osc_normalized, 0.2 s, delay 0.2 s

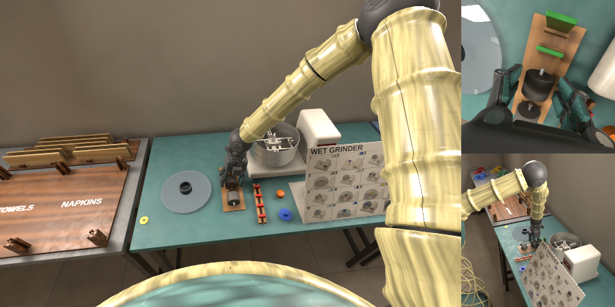R 653 -74 894, 0 14 -99, 1 -99 -14, 68. Base. Camera 130 -10 1614, 69 -8 -72, -12 -99 0

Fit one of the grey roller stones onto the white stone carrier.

[0.000, 0.000, 0.000, 0.000, 0.000, 0.000, 0.29, 0.000, 0.000, 0.000]
